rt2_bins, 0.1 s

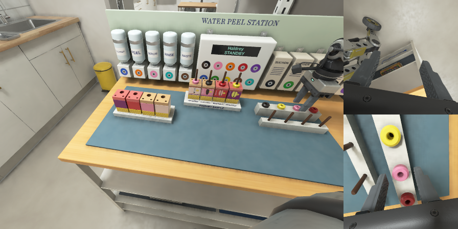R 344 -653 77, 0 0 -100, 87 -50 0, 42. L 200 420 255, 0 0 -100, 95 33 0, 64. Base. Head -20 45. Camera 116 -28 445, 67 -24 -71, -34 -94 0

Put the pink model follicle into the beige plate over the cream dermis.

0 128 129 125 128 128 128 157 128 128 128 128 128 128 106 128 128 128 128 128
